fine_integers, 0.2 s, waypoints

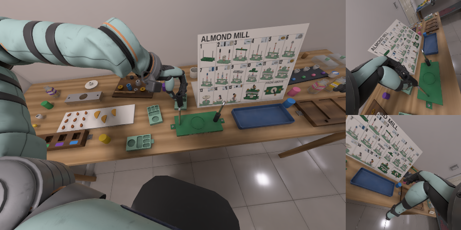R 442 -303 240, 0 0 -100, 100 0 0, 81, tips 13 -10 103, 18 89 104, 3 90 105. L 411 94 201, -5 -20 -98, -90 44 -4, 13, tips 13 -25 105, 20 -52 106, 5 -50 105. Base. Head 17 46. Camera 172 23 468, 51 21 -84, 29 -96 -6
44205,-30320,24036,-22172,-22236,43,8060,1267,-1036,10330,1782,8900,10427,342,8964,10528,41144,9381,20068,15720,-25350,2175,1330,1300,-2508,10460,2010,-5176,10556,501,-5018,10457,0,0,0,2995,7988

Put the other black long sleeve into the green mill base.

44211,-30332,24029,-22178,-22241,43,8060,1258,-1031,10331,1785,8896,10429,337,8960,10529,40901,9501,19626,15720,-25360,2163,0,1408,-2842,10383,1948,-4834,10471,506,-4948,10417,7,5,0,2993,7985
